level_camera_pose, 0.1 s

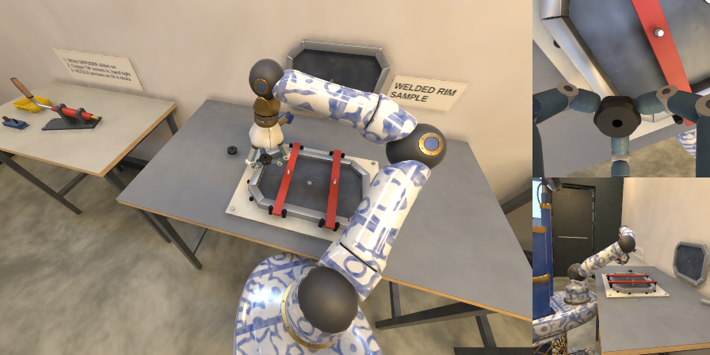R -1 449 431, -1 100 1, 24 1 -97, 35, tips 0 -29 133, 21 11 133, -21 11 133. Base. Camera 561, 0 77 64, 100 0 0
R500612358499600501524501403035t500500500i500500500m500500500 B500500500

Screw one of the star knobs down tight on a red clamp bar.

R512615360500600500540500408020t500506498i493496496m507496496
